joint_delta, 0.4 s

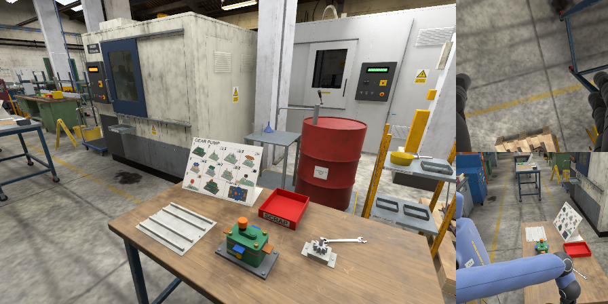R joints 136 35 -132 95 -76 35 50, 799 -318 289, 0 0 -100, 0 100 0, 152, tips 0 -92 177, 15 90 178, -15 90 178. Torso joints 650. Base. Head 53 21. Camera 113 64 625, 56 75 -36, 80 -60 -1

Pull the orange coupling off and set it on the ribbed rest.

R501501499501500499499500t500500500 B468597584
